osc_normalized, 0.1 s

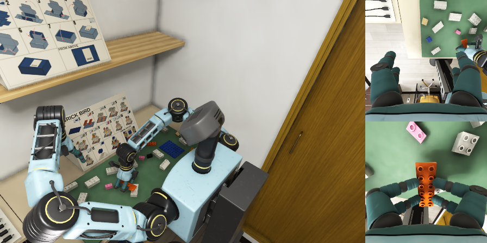R 384 50 59, 0 1 -100, 29 -96 0, 20, tips 19 -18 109, 19 18 109, -19 18 109, -19 -18 109. L 435 291 341, 0 0 -100, 0 -100 0, 112, tips 19 66 131, 19 -66 131, -19 -66 131, -19 66 131. Base. Camera -182 543 1027, 43 -68 -59, -78 -61 14

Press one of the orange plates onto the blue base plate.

[-0.001, -0.139, -0.001, -0.006, 0.003, 0.111, 0.91, 0.000, 0.000, 0.000, 0.000, 0.000, 0.000, 0.000, 0.000, 0.000, 0.000, 0.000, 0.000, 0.000, 0.000, 0.000, 0.000, 0.000, 0.000, -1.00, 0.000, 0.000, 0.000, 0.000, 0.000, 0.000, 0.000, 0.000, 0.000, 0.000, 0.000, 0.000, 0.000, 0.000, 0.000]
